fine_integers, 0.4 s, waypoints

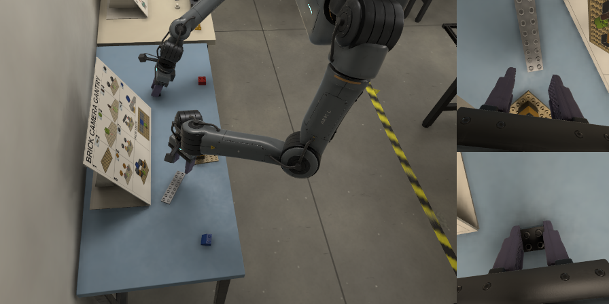R 506 -244 21, 36 0 -93, 1 -100 0, 31. L 414 152 80, 12 2 -99, 69 -72 7, 49. Base. Camera 414 840 1127, -12 -57 -82, -99 11 7
50598,-24421,2086,30880,90,5697,3088,41416,15191,8030,28804,11649,1772,4888,0,0,0

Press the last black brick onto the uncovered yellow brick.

50633,-24409,2091,30883,89,5694,1988,44472,19222,5622,26784,16374,-6,4888,11,-8,-2
